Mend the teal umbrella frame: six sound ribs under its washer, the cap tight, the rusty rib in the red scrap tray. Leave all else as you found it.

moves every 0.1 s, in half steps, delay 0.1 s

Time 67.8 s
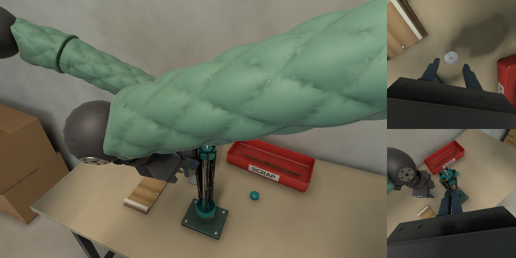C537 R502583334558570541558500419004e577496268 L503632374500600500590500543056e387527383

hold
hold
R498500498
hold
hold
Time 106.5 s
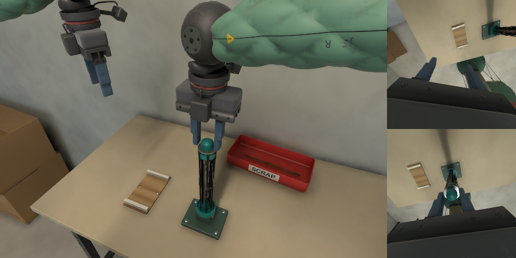C537 R509575339500600500598500478035e596501250 L449556368500600500560500420070e327529364

R500500498500394500500
R500500498500394500500e519548517
R501500496500394500500
R501500496500394500500e516546515
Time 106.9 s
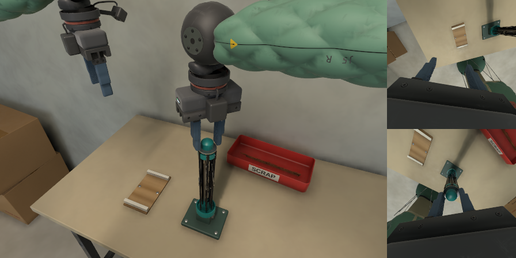C537 R509575339500600500590500544035e599508252 L449556368500600500560500420070e327529364

R500502498500392500500
R500500498500394500500
R501500496500394500500e512542514
R501500496500394500500
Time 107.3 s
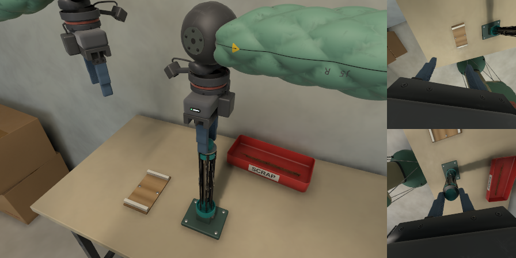C537 R509575339500600500532500595035e602518255 L449556368500600500560500420070e327529364

R498500498500394500500
R500502498500394500500e508542513
R500502498500394500500
R501500496500394500500e506538513
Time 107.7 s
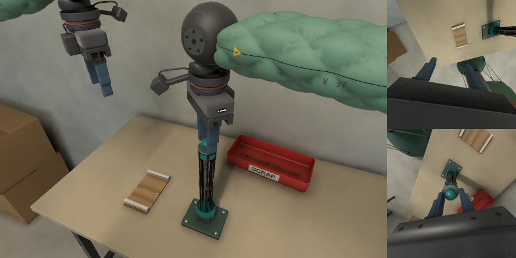C537 R509575339500600500448500585035e605528258 L449556368500600500560500420070e327529364

R500500498500396500500
R501500496500394500500e504536513
R498500498500394500500
R500500498500394500500
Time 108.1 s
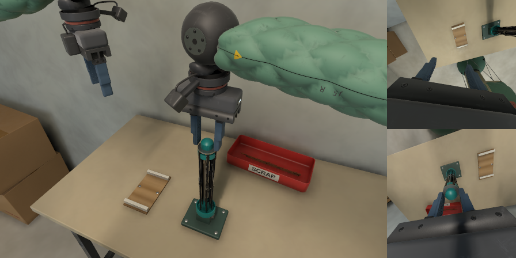C537 R509575339500600500403500524035e605536261 L449556368500600500560500420070e327529364

R500500498500394500500e502534511
R501500496500394500500
R501500496500410500465
R501500496500482500500e499508504
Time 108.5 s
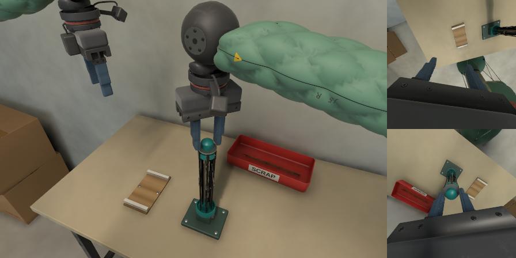C537 R509575339500600500412500452030e606543263 L449556368500600500560500420070e327529364

R500500498500560500500
R500500498500598500500e500470490
R500500498500606500500
R500500498500606500500
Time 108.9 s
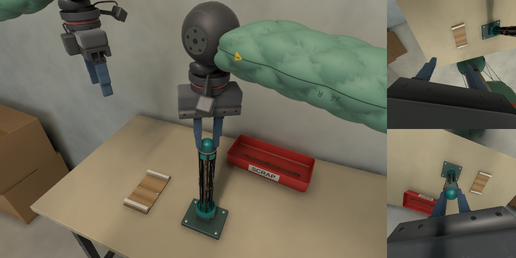C537 R509575339500600500400500497025e606539262 L449556368500600500560500420070e327529364

R500502498500608500500e498468489
R500502498500606500500
R498502498500606500500e493464491
R498502498500604500500
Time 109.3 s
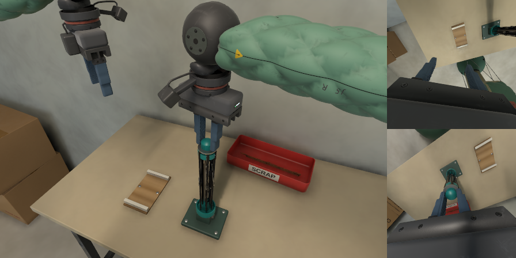C537 R509575339499600500434500575025e605530259 L449556368500600500560500420070e327529364

R498502498500606500500
R498502498500606500500e489462492
R498502500500608500500
R498502500500608500500
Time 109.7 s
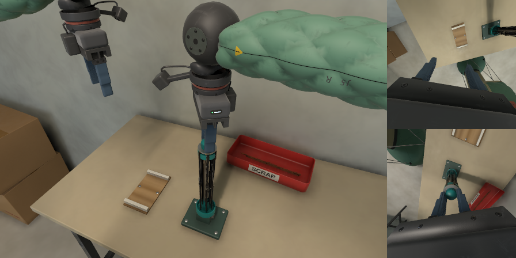C537 R509575339499600500506500600025e604522256 L449556368500600500560500420070e327529364

R498502500500608500500e485460493
R498502500500604500500
R498502502500608500500
R498502502500608500500e481456493
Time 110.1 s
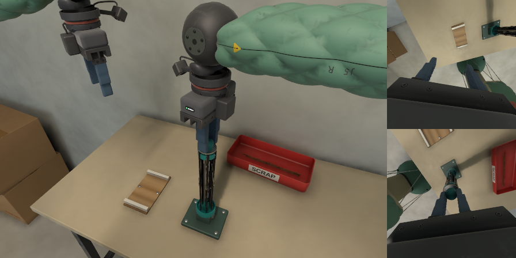C537 R509575339500600500574500567025e601514253 L449556367500600500560500420070e327529364

R498502502500608500500
R500502502500606500500
R500502502500604500500e477454490
R500502502502608500500
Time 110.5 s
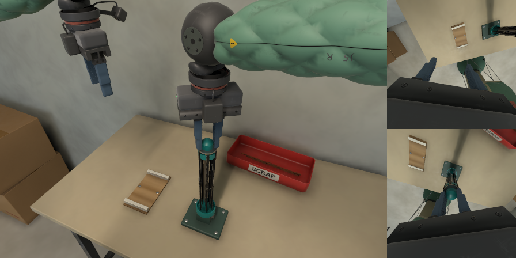C537 R509575339500600499600500504025e598506252 L449556368500600500560500420070e327529364

R500502502502604498500
R500502500500604498500e471452491
R500502500502606500500
R500502500502606498500
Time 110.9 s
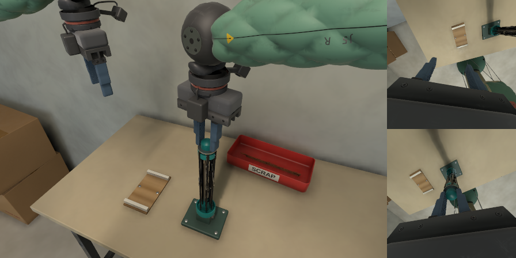C537 R509575339499600499567500426024e591493248 L449556368500600500560500420070e327529364

R500502500500604498500e459446491
R500502500500608500500
R500502500500606500500
R500502500500606498500e447442491
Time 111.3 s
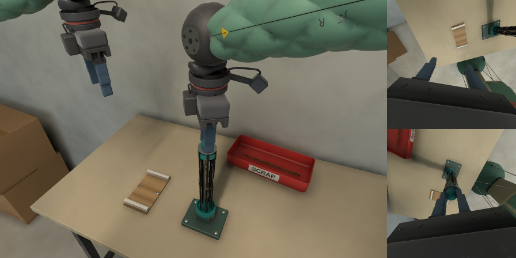C537 R509575339499600500496500400024e583482244 L449556368500600500560500420070e327529364

R500502500500600498500
R500502500500562500500
R500502500500524500500
hold
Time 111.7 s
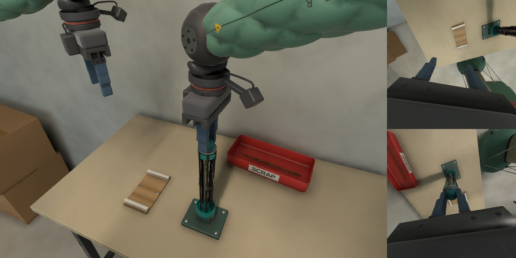C537 R509575339500600500451500413024e576474243 L449556368500600500560500420070e327529364

hold
R500500498500500500500
hold
hold
hold
R501500496500500500500
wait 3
R500500498500492500511
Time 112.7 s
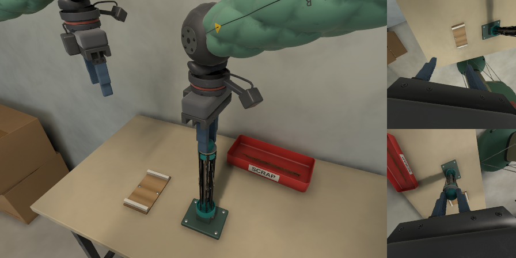C537 R509575339500600500450500414024e575474242 L449556368500600500560500420070e327529364

R500500498500454500500
R500502500500414500500
R502502498500394500500
R502500498502390500500
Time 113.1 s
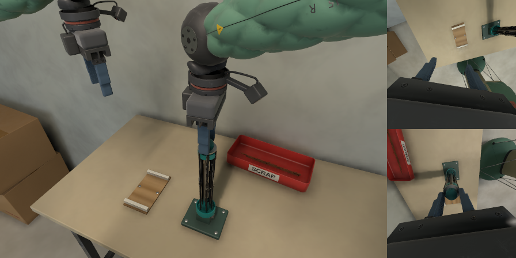C537 R509575339500600499490499401035e583483245 L449556368500600500560500420070e327529364

R500500498502392500500e542558517
R501500496500392500500
R498500498500392500500
R500502498500390500500e534556518
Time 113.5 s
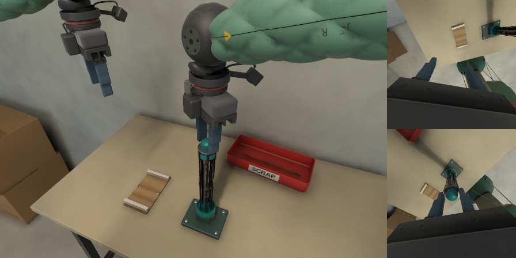C537 R509575339500600500565500424035e592495248 L449556368500600500560500420070e327529364

R501502496500394500500
R501500496500394500500
R500500498500390500500e526554516
R500500498502390500500
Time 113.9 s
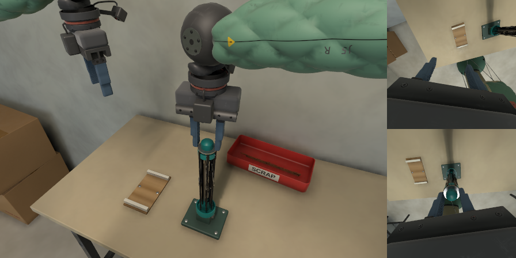C537 R509575339500600500600500492035e598505251 L449556368500600500560500420070e327529364

R499500496502390500500e520550514
R501500496500392500500
R500500498500390500500e513546516
R500502498500390500500
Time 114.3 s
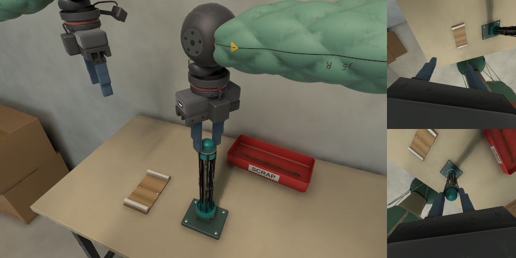C537 R509575339500600500575500566035e601515254 L449556368500600500560500420070e327529364

R501500496500390500500
R500500498500392500500e510544516
R500500498500390500500
R500500498500392500500e508540513
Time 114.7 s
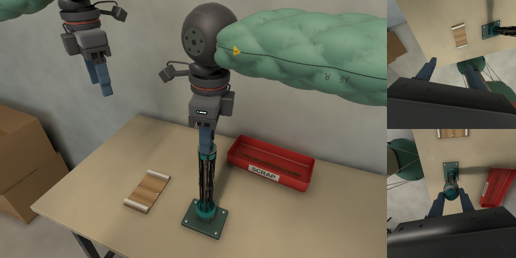C537 R509575339500600500504500600035e604524257 L449556368500600500560500420070e327529364

R501502496500392500500
R501500496500390500500
R500500498500392500500e504534513
R500500498500394500500
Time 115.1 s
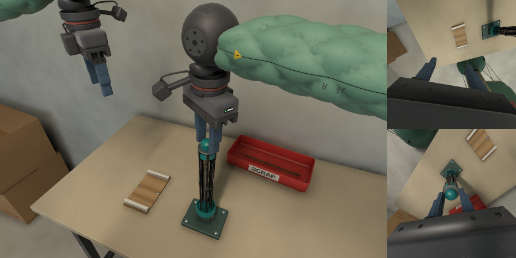C537 R509575339500600500438500579035e605531259 L449556368500600500560500420070e327529364

R499500496500394500500
R501502496500390500500e502536512
R500500498500392500500
R500500498500408500465
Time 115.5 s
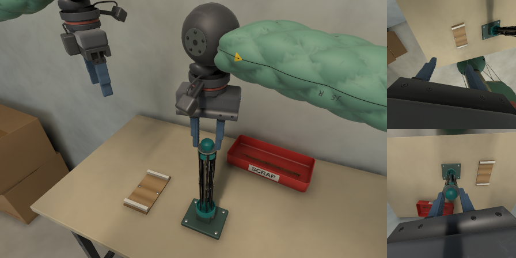C537 R509575339500600500400500501035e606539262 L449556368500600500560500420070e327529364

R500500498500480500500
R501500496500560500500e499480494
R501498496500600498500
R501500496500608500500
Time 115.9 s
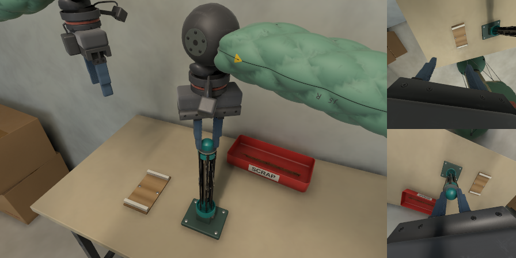C537 R509576339499600500400500504024e606538261 L449556368500600500560500420070e327529364

R501500496500610500500e498468489
R499500496500610500500
R499500496500610500500
R498500498500610500500e491462490
